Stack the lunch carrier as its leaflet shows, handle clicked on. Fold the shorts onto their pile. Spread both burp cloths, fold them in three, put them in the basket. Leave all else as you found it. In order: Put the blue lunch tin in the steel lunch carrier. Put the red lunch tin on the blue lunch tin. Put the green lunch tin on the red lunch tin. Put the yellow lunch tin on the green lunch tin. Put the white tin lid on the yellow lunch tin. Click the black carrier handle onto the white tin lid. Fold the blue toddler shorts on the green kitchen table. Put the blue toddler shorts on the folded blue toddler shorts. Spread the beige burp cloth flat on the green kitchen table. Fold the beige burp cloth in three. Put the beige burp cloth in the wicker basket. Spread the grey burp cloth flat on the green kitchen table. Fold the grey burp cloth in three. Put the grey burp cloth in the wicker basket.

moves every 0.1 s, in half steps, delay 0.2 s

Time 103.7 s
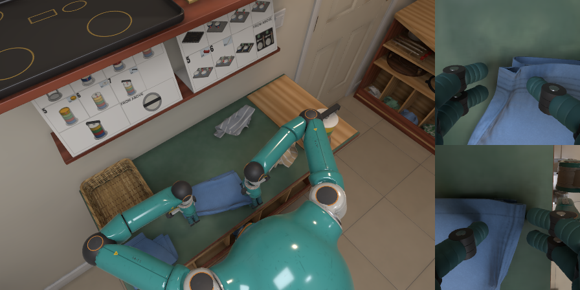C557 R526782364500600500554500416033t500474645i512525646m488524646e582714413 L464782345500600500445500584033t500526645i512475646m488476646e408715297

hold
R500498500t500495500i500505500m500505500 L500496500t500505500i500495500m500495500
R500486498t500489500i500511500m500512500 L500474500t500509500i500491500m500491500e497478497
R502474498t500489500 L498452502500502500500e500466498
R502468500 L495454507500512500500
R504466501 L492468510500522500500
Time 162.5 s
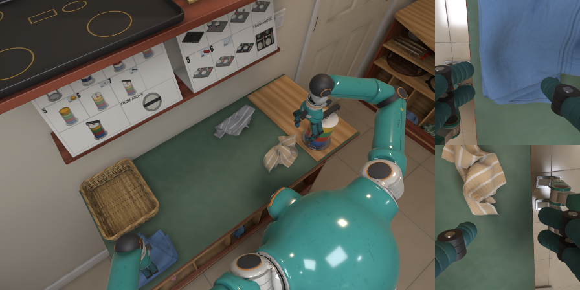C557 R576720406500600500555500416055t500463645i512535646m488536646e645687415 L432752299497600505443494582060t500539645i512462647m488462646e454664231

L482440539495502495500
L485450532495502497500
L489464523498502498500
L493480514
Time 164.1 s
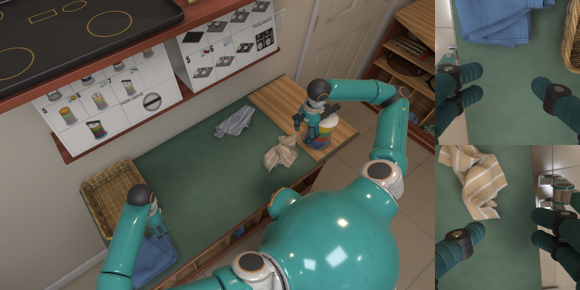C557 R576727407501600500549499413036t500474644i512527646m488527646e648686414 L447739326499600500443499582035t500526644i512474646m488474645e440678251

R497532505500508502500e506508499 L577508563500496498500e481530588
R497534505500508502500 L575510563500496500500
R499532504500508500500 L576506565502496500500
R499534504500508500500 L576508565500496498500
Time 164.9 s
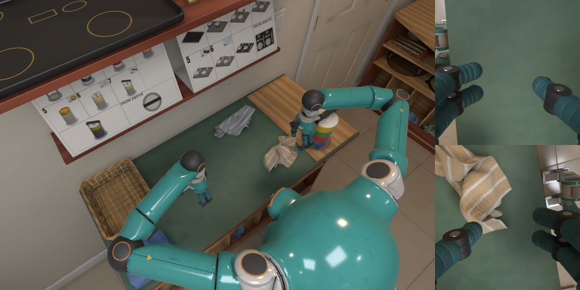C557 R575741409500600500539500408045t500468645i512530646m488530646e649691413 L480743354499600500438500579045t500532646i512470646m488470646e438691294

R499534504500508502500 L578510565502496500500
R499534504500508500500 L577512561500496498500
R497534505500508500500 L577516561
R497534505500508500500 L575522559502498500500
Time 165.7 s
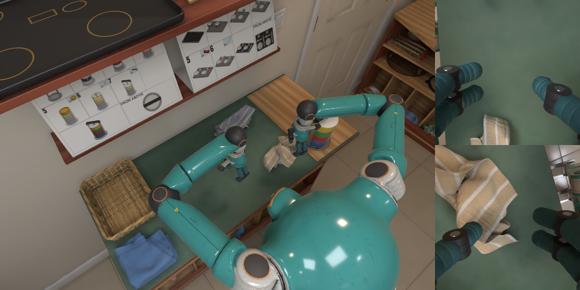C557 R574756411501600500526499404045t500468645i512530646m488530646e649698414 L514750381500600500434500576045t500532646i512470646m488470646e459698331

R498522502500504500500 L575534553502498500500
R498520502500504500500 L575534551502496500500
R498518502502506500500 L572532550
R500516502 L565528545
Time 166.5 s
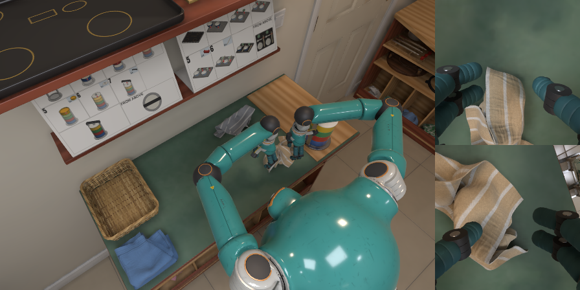C557 R574764412500600500519500402045t500468645i512530646m488530646e648702413 L542763401499600500432500573045t500532646i512470646m488470646e488704350

R500500500 L500498500
hold
R500504500 L502502502
R500520500t500508498i500495499m500494499 L511518506
R502536500t500502500i500498500m500498500 L524534507
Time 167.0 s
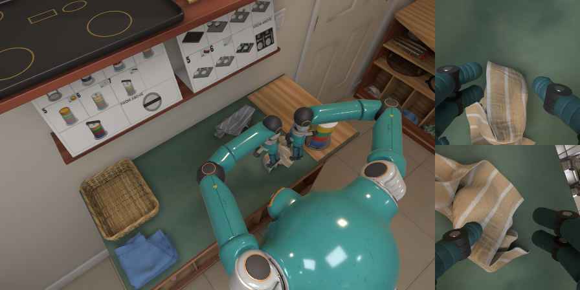C557 R574765412500600500519500402045t500468645i512530646m488530646e648703413 L543763401500600500432499573045t500532646i512470646m488470646e489704350

R504542499t500512498i500491499m500491499 L530542508
R504538499t500498501i500500501m500501501 L529542510
R502532500 L522536507
R500528500i500504501 L515530505
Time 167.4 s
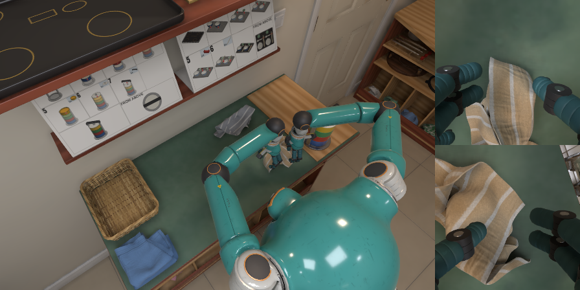C557 R574772411500600500519500402033t500475644i512526646m488525646e648707413 L548771403500600500432499573045t500532646i512470646m488470646e496708351

R500526500 L509528502
R500524500i500501500 L502526502
R500522500 L502526500
R500522500 L502526500
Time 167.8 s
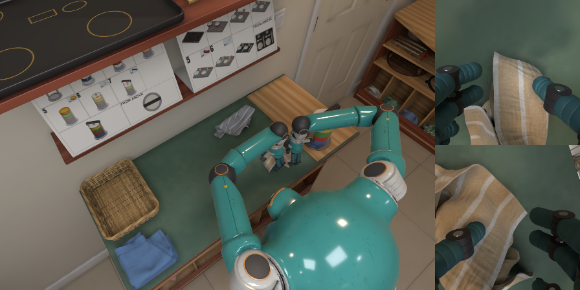C557 R575778411500600500519500402040t500471645i512528647m488528647e648710412 L551777404499600500432499573045t500532646i512470646m488470646e499711351

R500522500 L500526500
R500522500 L500524500
R500522500 L500522500
R500520500 L500522500
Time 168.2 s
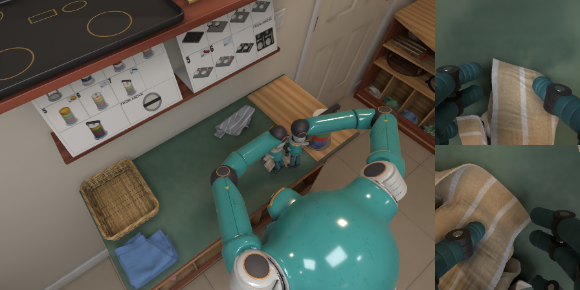C557 R575783411500600500519500402040t500471645i512528647m488528647e648712412 L551783404500600500432499573045t500532646i512470646m488470646e500714351

hold
R500504500
L500500502
hold
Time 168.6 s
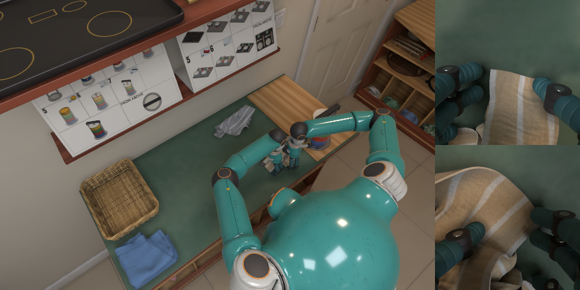C557 R575786411500600500519500402040t500471645i512528647m488528647e648714412 L551786404500600500432499573045t500532646i512470646m488470646e500715351

hold
Ri500499500m500499500 Lt500499500i500501500m500501500
Rt500504500i500495500m500495500 Lt500494500i500505500m500505500
L500502500
Rt500505500i500495500m500495500 Lt500494500i500505500
R500502500t500505500i500495500m500495500 Lt500494500i500505500m500504500
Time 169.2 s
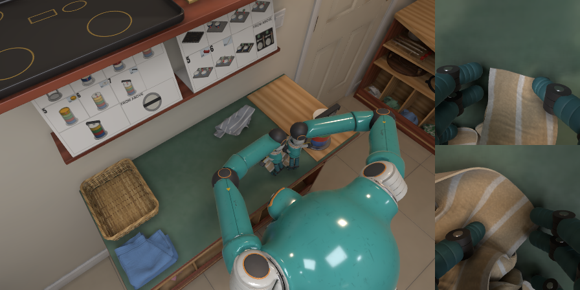C557 R575786411500600501519500402037t500472645i512526647m488526647e648714411 L551787404500600501432499573040t500529646i512472646m488472646e501715351

Rt500505500i500495500m500495500 Li500505500m500504500
Rt500505500i500495500m500495500 Lt500494499i500505500m500504500
Rt500505500i500495500m500495500 Lt500494499i500505500m500504500
Rt500505500i500495500m500495500 Lt500494499i500505500m500504500
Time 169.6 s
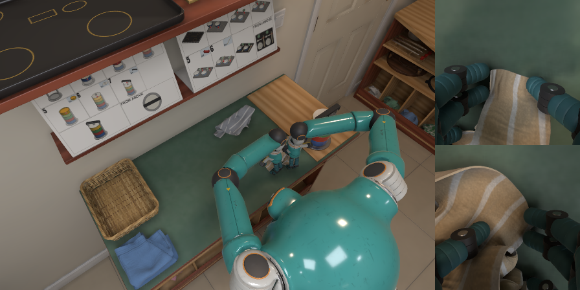C557 R575787412500600501519500402027t500477645i512521647m488520647e648714411 L551787404499600501432499573030t500525646i512477646m488477646e501715351

Rt500505500i500495500m500494500 Lt500495500i500505500m500504500
Rt500505500i500494500m500494500 Lt500495500i500505500m500504500
Rt500505500i500494500m500494500 Lt500495500i500505500m500504500
Rt500505500i500494500m500494500 Lt500494500i500505500m500504500
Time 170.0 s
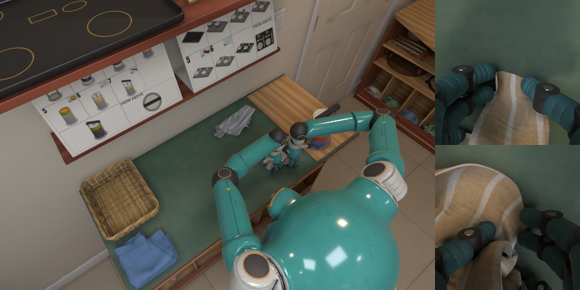C557 R575787411500600500519500402017t500482645i512518647m488515647e648714412 L551787404499600501432499573021t500520646i512483646m488481646e501715351

Rt500505500i500493500m500494500 Lt500494500i500505500m500504500
Rt500505500i500493499m500494500 Lt500494499i500505500m500504500
Rt500505500i500496499m500494499 Lt500499499i500505500m500505500
Rt500506500i500499499m500494499 Li500505500m500505500
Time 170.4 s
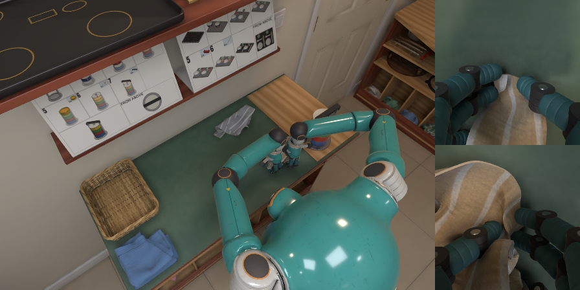C557 R575786411500600500519500402006t500487646i512513648m488508647e648714412 L551786404499600501432499573012t500516646i512488647m488485646e501715351

Rt500506500m500494500 Li500505500m500505500
Rt500502499i500499499m500499499 Lt500501500i500505500m500505500
Rt500513493i500489496m500489495 Li500505500m500505500
Rt500524485i500479491m500480489 Li500506500m500506500
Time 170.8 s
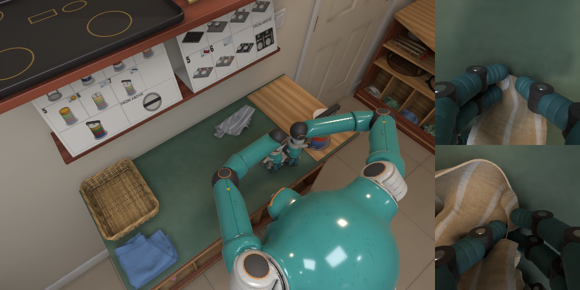C557 R575786412500600500519500402001t500491647i512512647m488505648e648714412 L552787404500600501432499573007t500516645i512494647m488489647e501715351

Rt500532479i500474487m500474485 Lm500506500
Rt500531480i500477488 Lm500507499
Rt500530481i500479489 Lm500507499
Lt500497499i500503498m500503498
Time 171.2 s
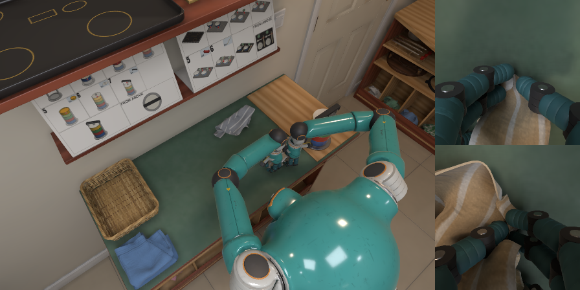C557 R575787411500600500519500402000t500492645i512505645m488505647e648714411 L552786404500600500432500573003t500516645i512499647m488493648e501715351

Lt500488495i500509495m500509495
Lt500477489i500517490m500516491
Lt500471483i500522486m500522487
Lt500475485i500518488m500520488
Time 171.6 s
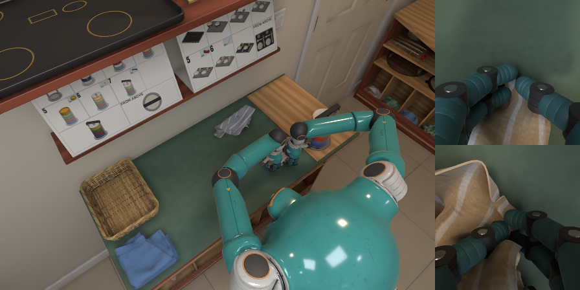C557 R575787411500600500519500402000t500493645i512505645m488505647e648714412 L551787404500600501432499573000t500512644i512503645m488498645e501716351

Lt500477486i500514491
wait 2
R500500502 L500498500
hold
R500500500 L500498500
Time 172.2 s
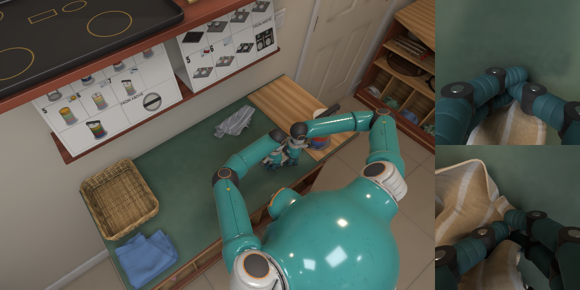C557 R575787411500600500519500402000t500493645i512505645m488505647e648714412 L551787404500600501432499573000t500508642i512509642m488499645e501715351

R500500500 L500498500
R500498500
hold
L500498500
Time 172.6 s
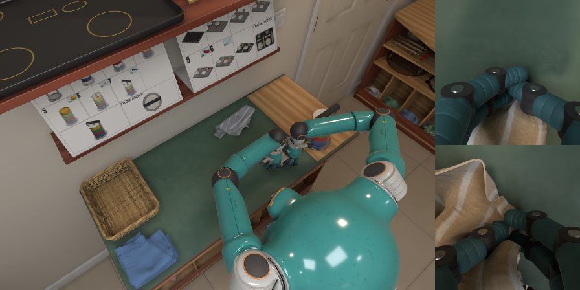C557 R575786411500600500519500402000t500493645i512505645m488505647e648714412 L551786404500600501432499573000t500508642i512509642m488499645e500715351

R500498500
R498496500 L500496500
R498490500500498500500 L496490499
R498480500500496500500 L491480496500502500500
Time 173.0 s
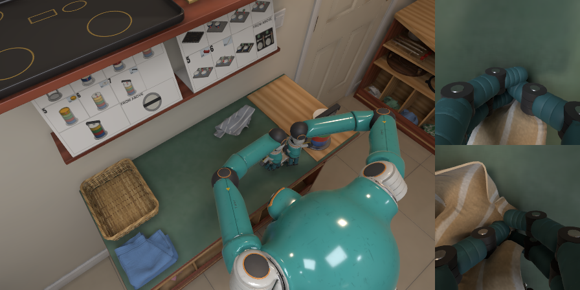C557 R575786411500600500519500402000t500493645i512505645m488504647e648713412 L551786404500600501432499573000t500508642i512509642m488499645e500715351

R498472502500494500500 L488472492498504500500
R498472500498494500500 L488472492498504500500
R498472500498494500500 L488472492500504500500
R498472500500494500500 L488472492
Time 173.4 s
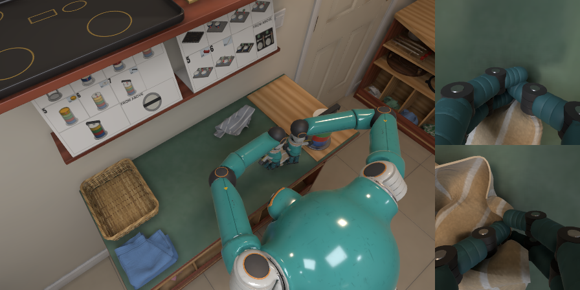C557 R574781412500600500522500403000t500493645i512504645m488504647e648710412 L549781403499600500433500574000t500508642i512509642m488499645e497712351

R498474502500496500500 L488472492500504500500
R498474500500496500500 L489474494
R498482500500496500500 L493482495
hold
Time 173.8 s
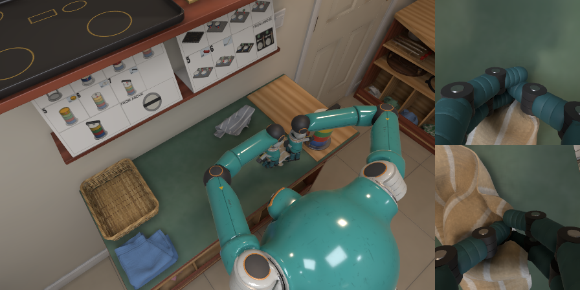C557 R574775412500600500526500403000t500494645i512504645m488504647e648707413 L547775401499600500435499576000t500508642i512509642m488499645e493709350

R500500500
hold
R500500500
hold
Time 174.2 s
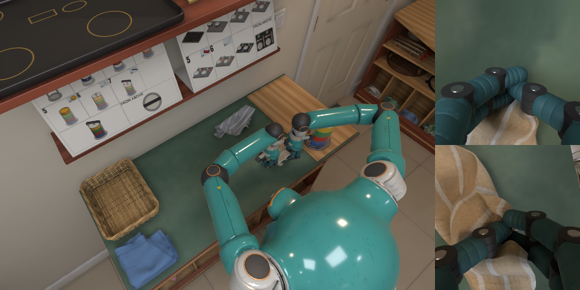C557 R574773412500600500527500404000t500494645i512504645m488504647e648707413 L546773401499600500435499576000t500508642i512509642m488499645e492708350

R498496498500498500500 L495494497500502500500
R487480495500496500500 L479480490
R474462492500492500500 L466464483500502498500
R465454489500490500500 L458456477500504498500
R464452487500490500500 L456454475500504500500
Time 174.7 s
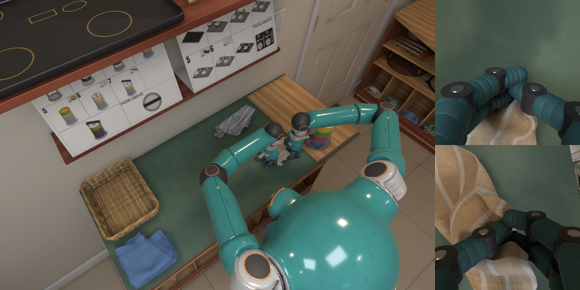C557 R572770411500600500529500404000t500494645i512504645m488504647e645706414 L543770399499600500436499577000t500508642i512509642m488499645e487706349

R466452487500492500500 L454452475500504500500
R466450487500492500500 L456452475498504500500
R464452487500490498500 L456454477498504500500
R464452487500490498500e457478511 L456454477500504500500
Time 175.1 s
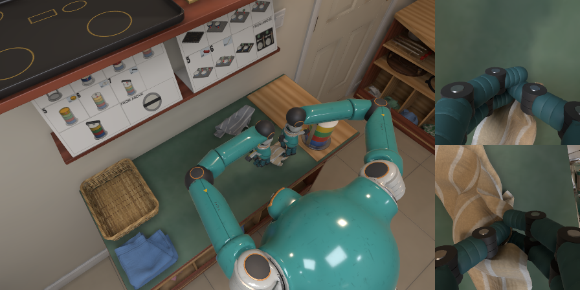C557 R564760409500600500536500407000t500494645i512504645m488505647e637703417 L534760394500600501438500579000t500508642i512509642m488499645e476701344

R464452485500490500500 L454454475500504500500
R464452485500490500500 L456454475500504500500
R462456484500490500500 L453456473498504500500
R460456484500492500500 L453456473498504500500
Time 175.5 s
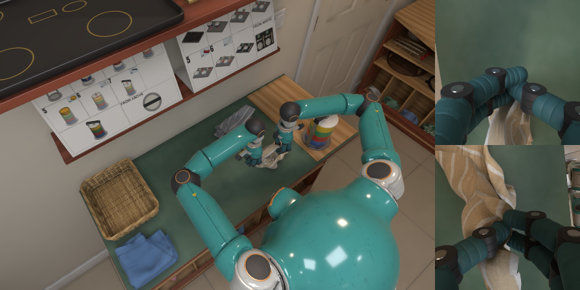C557 R556749406500600500543500410000t500494645i512504645m488505647e627699419 L524750389500600501441499581000t500508642i512509642m488499645e467695338

R459458480498494500500e452472506 L451458472
R458460478500494500500t500527482e454458504 L451460472500502500500
R456464479500496500500e451464501 L450462470
R456462477500496500500e448468497 L450462470500502500500
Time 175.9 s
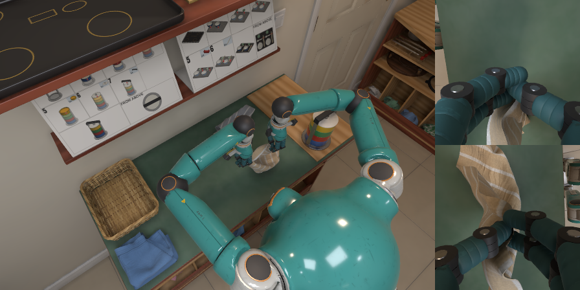C557 R547740402500600500548500412000t500495644i512504645m488504647e617693421 L513740382500600500443500582000t500508642i512509642m488499645e458691331

R456466477e452460496 L448466470
R454466477500496500500e452460494 L448464468e467466454
R454466475 L450464470500502500500e471456451
R456466475500496502500 L450464470e473466451
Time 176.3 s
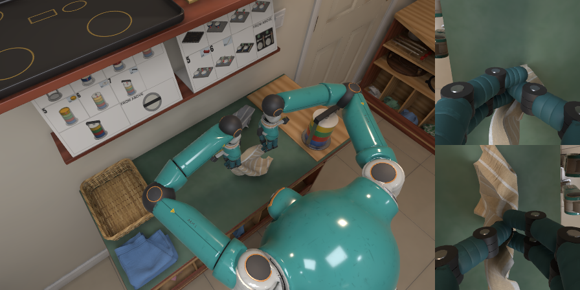C557 R537732397500600500550500413000t500495644i512504645m488504647e605685420 L502732376500600500443500583000t500508642i512509642m488499645e451685321

R456466475e452470486 L448466468498502500500
R454468477500496500500e455456483 L448466468
R454466477500496500500e455460481 L448464468500502500500
R460470478 L450468470
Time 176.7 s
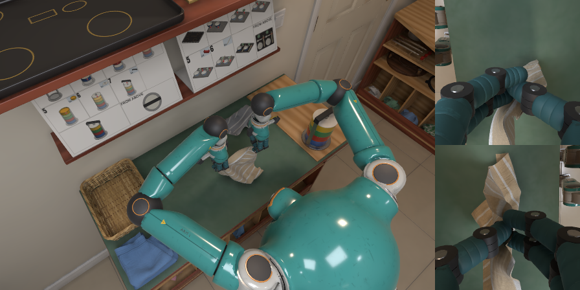C557 R527724392500600500552500415000t500495644i512504645m488504647e595677416 L491725369500600500445500583000t500508642i512509642m488499645e445679310

R465474481500498500500 L459472474
R475480487 L472478484e493480469
R486490493 L486490491e498482482
hold
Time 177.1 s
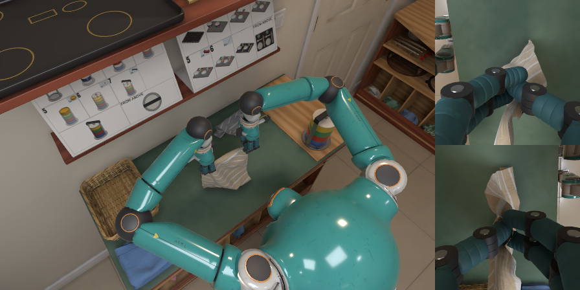C557 R519718387500600500554500416000t500495644i512504645m488504647e586673413 L481718363500600500445500584000t500508642i512509642m488499645e442676302

hold
L500500502
hold
R500500500500498500500
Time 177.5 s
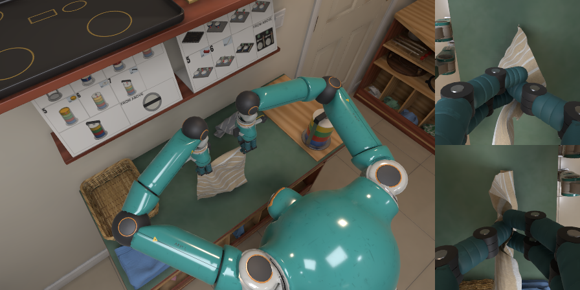C557 R518717387500600500554500416000t500495644i512504645m488504647e586673413 L480717362500600500445500584000t500508642i512509642m488499645e442675301

hold
hold
hold
hold
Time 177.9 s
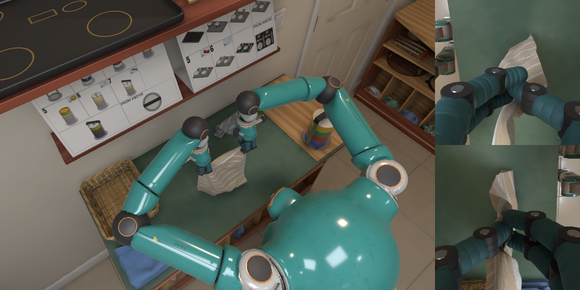C557 R518717387500600500554500416000t500495644i512504645m488504647e586673413 L480717362500600500445500584000t500508642i512509642m488499645e442675301

hold
hold
hold
hold
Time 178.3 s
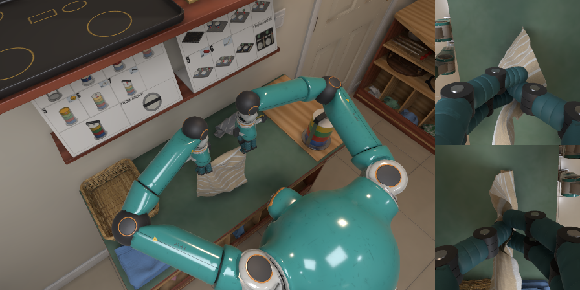C557 R518717387500600500554500416000t500495644i512504645m488504647e586673413 L480717362500600500445500584000t500508642i512509642m488499645e442675301

hold
hold
hold
hold
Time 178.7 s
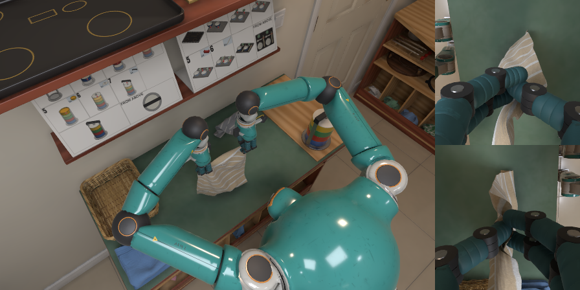C557 R518717387500600500554500416000t500495644i512504645m488504647e586673413 L480717362500600500445500584000t500508642i512509642m488499645e442675301

hold
hold
hold
hold
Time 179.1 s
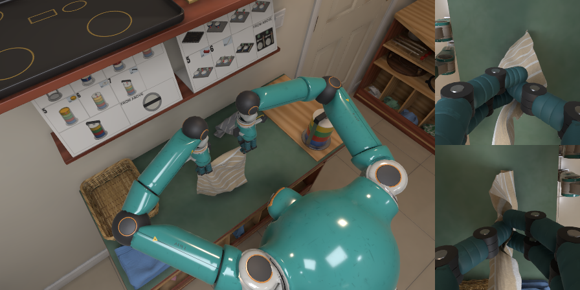C557 R518717387500600500555500416000t500495644i512504645m488504647e586673413 L480717362500600500445500584000t500508642i512509642m488499645e442675301

hold
hold
hold
hold
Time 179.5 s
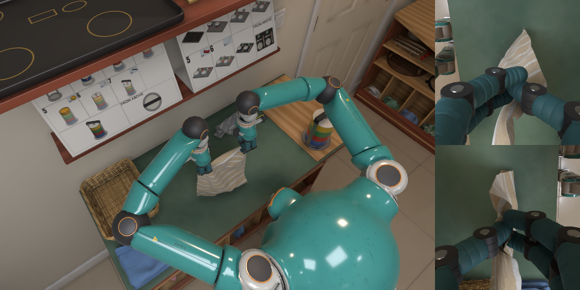C557 R518717387500600500554500416000t500495644i512504645m488504647e586673413 L480717362500600500445500584000t500508642i512509642m488499645e442675301

hold
hold
hold
R487492515503500503500 L483492514505500503500
R472486533507498505500 L467486528508498507500
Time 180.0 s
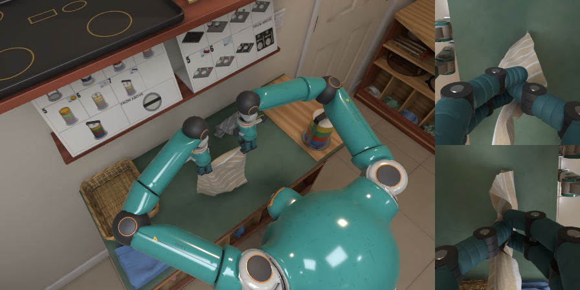C557 R518717387500600500554500416000t500495644i512504645m488504647e586673413 L480717362500600500445500584000t500508642i512509642m488499645e442675301

R464482539508496507500 L460482533510498506500
R462484541510496506500 L460484533510498506500
R464486541510498506500 L460486533510496506500
R466488540510498506500 L463488535510496506500
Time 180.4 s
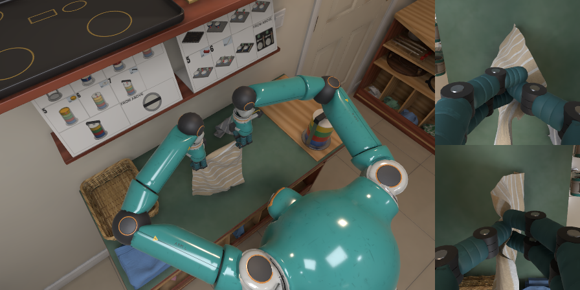C557 R512714394496600505556506417000t500495644i512504645m488504647e583672411 L473714368496600505445493583000t500508642i512509642m488499645e442674301

R464490543510498506500 L463490537510498506500
R464494543508498507500 L464494539508498507500
R467498544508498507500 L464498539508498507500
R467502546508498507500 L464500539508498507500
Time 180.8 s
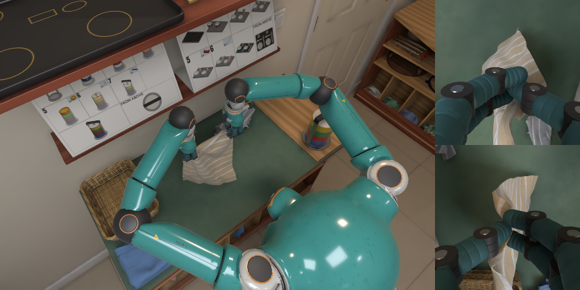C557 R504712403492599512557514419000t500495644i512504645m488504647e579671409 L465712376492599512443485581000t500508642i512509642m488499645e443674303

R467504544510498506500e486496491 L464502541510500506500
R467504544510498506500 L466504540510500506500
R470502539508498507500 L469504536507498505500
R475504534505500505500 L474504530505498505500
